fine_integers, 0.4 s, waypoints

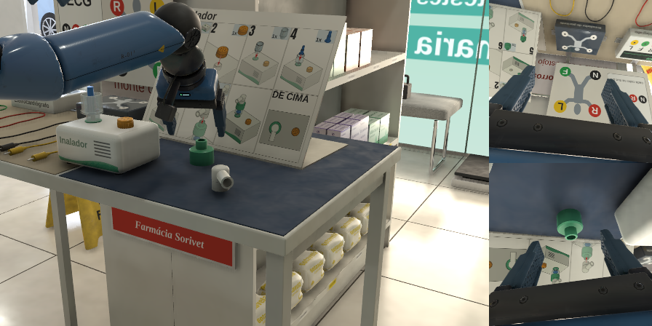R 515 -312 82, 55 13 -82, -23 97 0, 80. L 601 54 295, 55 -17 -82, 29 96 0, 94. Camera -388 -746 349, 89 34 -32, 35 -94 0
51484,-31210,8152,-2931,25239,958,8011,60107,5387,29487,3768,25064,-1231,9400

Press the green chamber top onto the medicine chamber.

51745,-30827,6089,-2903,25227,846,8011,60056,5406,29522,3769,25067,-1231,9400
